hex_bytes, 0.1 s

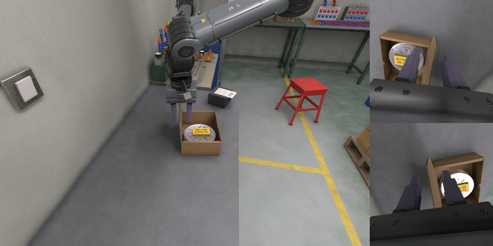R -13 419 886, 0 100 0, 100 0 -1, 40. L -11 420 566, 1 100 -1, -100 1 -2, 40. Base. Camera 671, 0 62 78, 100 0 0

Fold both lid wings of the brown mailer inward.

7FF7FE8A38018038379407FE8008A17F67FD7CE926800800800
